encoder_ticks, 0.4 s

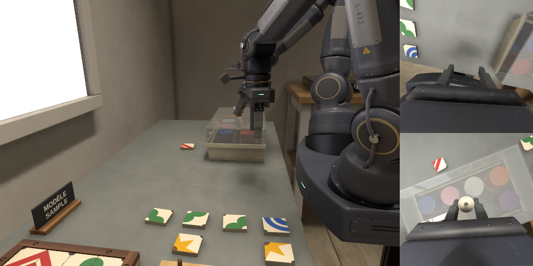R joints 26 -5 18 136 -49 27 45, 361 -301 140, 42 -13 -90, -30 -95 0, 35. L joints -44 25 1 115 -18 56 65, 302 -1 152, 0 0 -100, 14 -99 0, 60. Torso joints 457. Base. Camera 320 740 366, 18 -94 -29, -98 -18 -3
2348,1997,2253,3591,1486,2354,2564,35,1551,2327,2065,3361,1847,2685,2792,60,457,0,0,2048

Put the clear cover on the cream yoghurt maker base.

2353,2009,2254,3599,1454,2341,2590,54,1552,2327,2065,3361,1847,2685,2792,60,457,0,0,2048
